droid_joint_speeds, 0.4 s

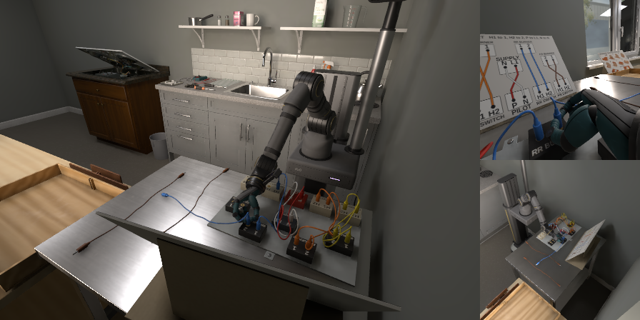R joints 11 40 -3 104 156 36 -101, 649 -63 139, 64 54 -55, 70 -70 14, 1, tips 19 29 90, 16 47 91, 6 38 53. Torso joints 548. Base. Camera 1102 143 621, -78 -40 -49, -47 88 1

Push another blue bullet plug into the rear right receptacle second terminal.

[-0.05, 0.05, -0.05, 0.03, 0.12, 0.15, -0.14, 1.00, 0.000, 0.000, 0.000, 0.000, 0.000, 0.000, 0.000, 0.000, 0.000, 0.000, 0.000, 0.000, 0.000]
